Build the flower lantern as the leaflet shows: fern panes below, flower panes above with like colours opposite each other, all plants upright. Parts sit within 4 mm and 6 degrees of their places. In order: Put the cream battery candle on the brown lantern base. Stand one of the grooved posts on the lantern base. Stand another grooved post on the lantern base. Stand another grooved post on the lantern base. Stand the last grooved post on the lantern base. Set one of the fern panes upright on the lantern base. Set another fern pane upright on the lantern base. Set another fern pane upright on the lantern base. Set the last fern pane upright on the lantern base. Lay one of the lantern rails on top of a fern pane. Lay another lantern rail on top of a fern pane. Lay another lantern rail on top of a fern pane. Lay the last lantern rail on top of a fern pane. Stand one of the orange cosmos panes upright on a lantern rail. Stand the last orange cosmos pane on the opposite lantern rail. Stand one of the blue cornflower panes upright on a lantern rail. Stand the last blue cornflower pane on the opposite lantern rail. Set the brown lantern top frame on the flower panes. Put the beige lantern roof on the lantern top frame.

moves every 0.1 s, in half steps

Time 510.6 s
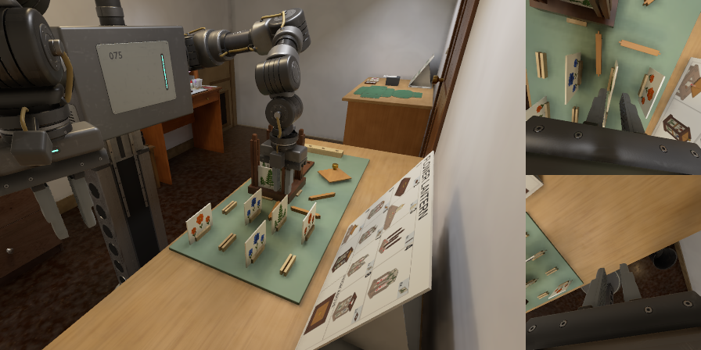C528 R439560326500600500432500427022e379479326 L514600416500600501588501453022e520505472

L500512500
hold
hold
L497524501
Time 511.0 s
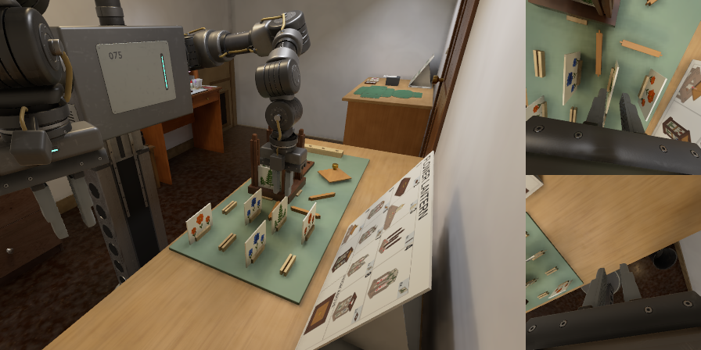C528 R439560326500600500432500427022e379479326 L514601416500600500589500454022e520506471

L497548501
L497566501
L500562500498500499500
L499544502
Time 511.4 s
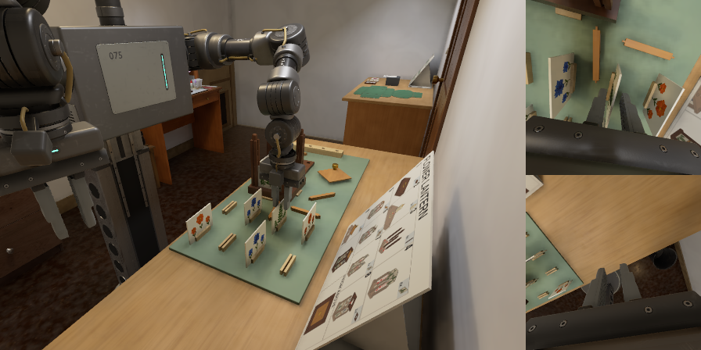C528 R439560326500600500432500427022e379479326 L513613416500600500589500454022e520514470

L499520502
L500506500
hold
hold
L500500500500500500478
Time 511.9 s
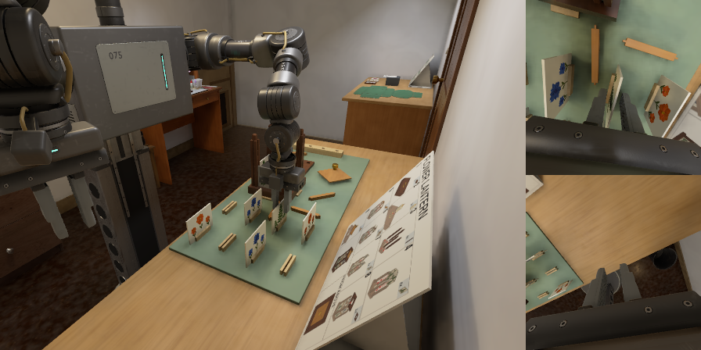C528 R439560326500600500432500427022e379479326 L513614416500600500589500454022e520516470

hold
hold
hold
hold
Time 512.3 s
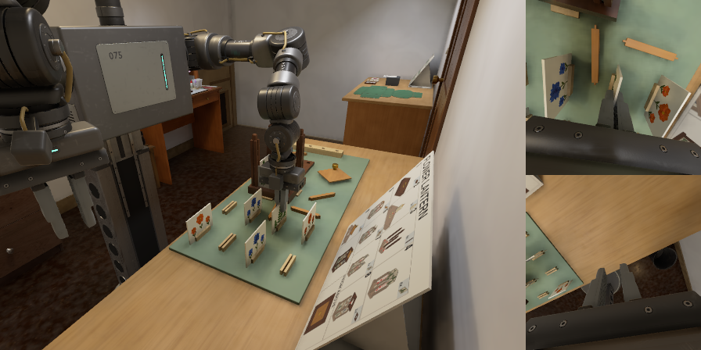C528 R439560326500600500432500427022e379479326 L513614416500600500589500454002e520516470

hold
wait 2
L500470500e499472502
L500438500
L500406500
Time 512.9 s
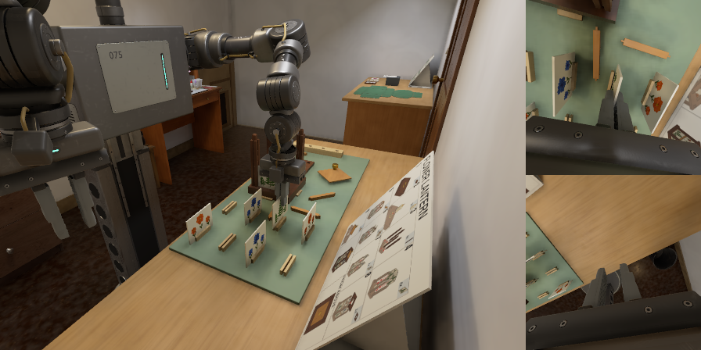C528 R439560326500600500432500427022e379479326 L513607416500600500589500454002e520512470

L499390502
L501380503
L501380503e488414518
L502382508e478400522
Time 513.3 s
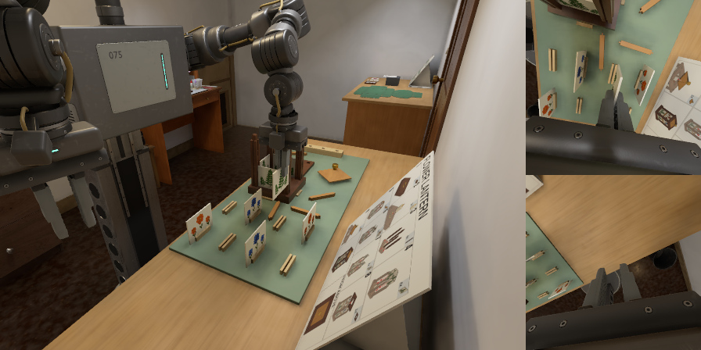C528 R439560326500600500432500427022e379479326 L513587416500600500589499454002e519497474

L505382518e477400528
L510388536e488416547
L515398556e491418564
L522418578e496426582
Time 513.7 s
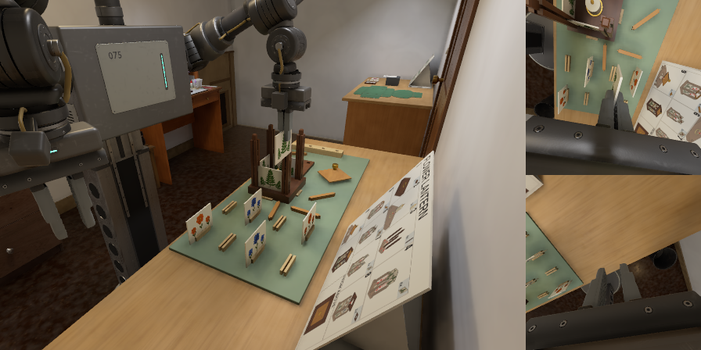C528 R439560326500600500432500427022e379479326 L515563424501600500589499454002e516479483

L527436593e504440594
L529458604e515466604
L531476612e518482609
L533494616e519496612
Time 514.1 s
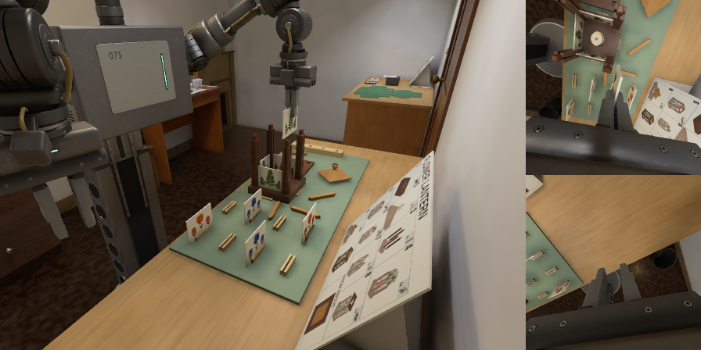C528 R439560326500600500432500427022e379479326 L521555445500600499589499454002e518470503

L532504611e516504605
L525510592
L519510568
L510508536
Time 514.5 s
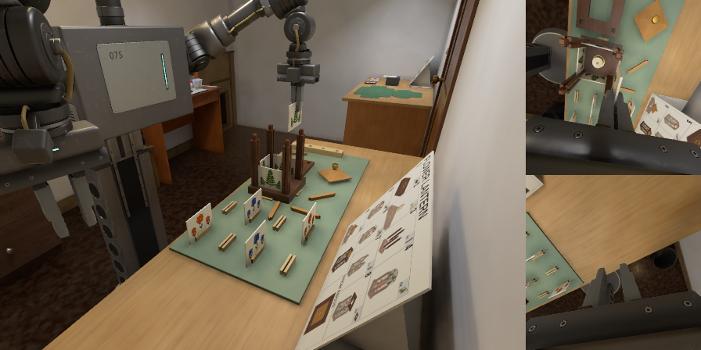C528 R439560327500600500432500427022e379479326 L526557461500600499589500454002e521472520

L503504514
hold
hold
hold
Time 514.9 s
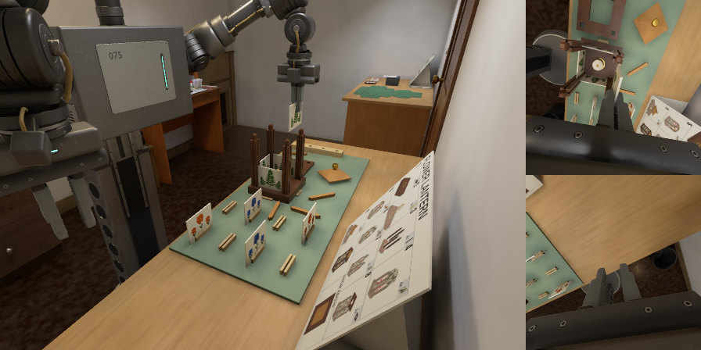C528 R439560326500600500432500427022e379479326 L526557462500600500589500454002e521472522

L501518498
L499536497
L499544497
L499542497
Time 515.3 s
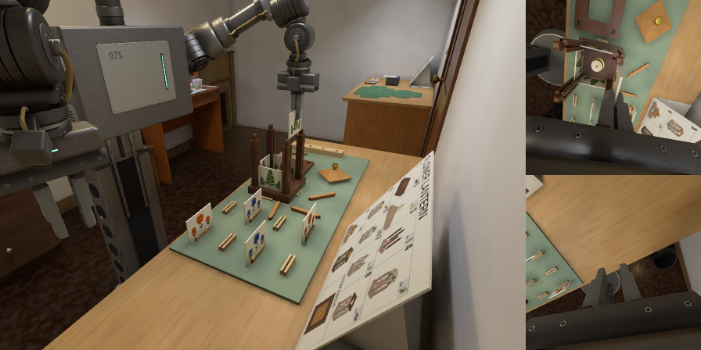C528 R439560326500600500432500427022e379479326 L526564461500600500589500454002e523475521

L500544500
L499550502
L499568502e517536490
L500586500e520546485
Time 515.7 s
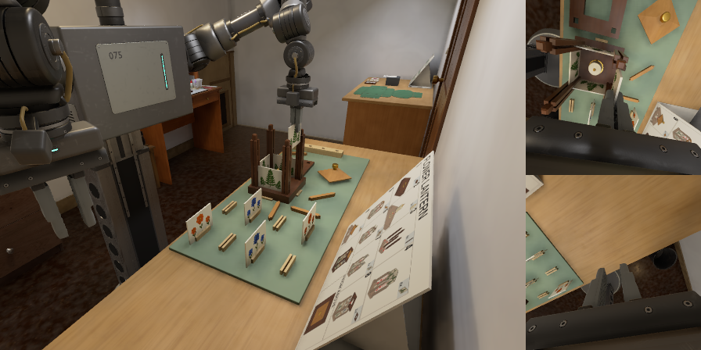C528 R439560327500600500432500427022e379479326 L526575462500600500589500454002e526481519

L500598500e524558482
L498600499e524564482
L500602500e522566481
L498600499e519566482
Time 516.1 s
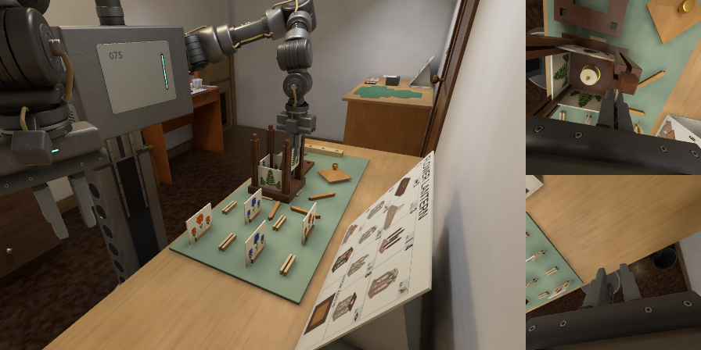C528 R439560326500600500432500427022e379479326 L526595461500600500589500454002e530493515

L500588500e516562484
L499572502e511550488
L500546500
L500522500
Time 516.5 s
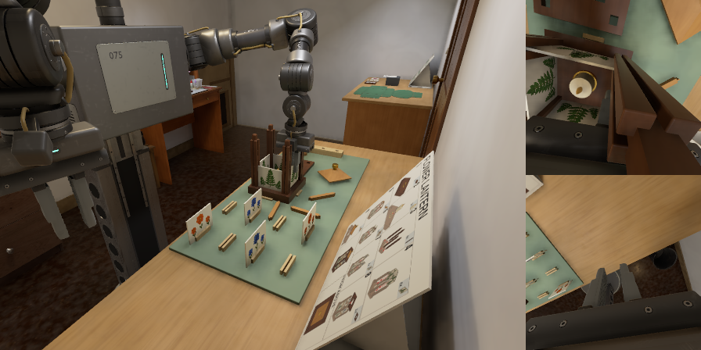C528 R439560326500600500432500427022e379479326 L526608461500600500589500454002e532504512

hold
hold
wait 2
L499500502499502502520
hold
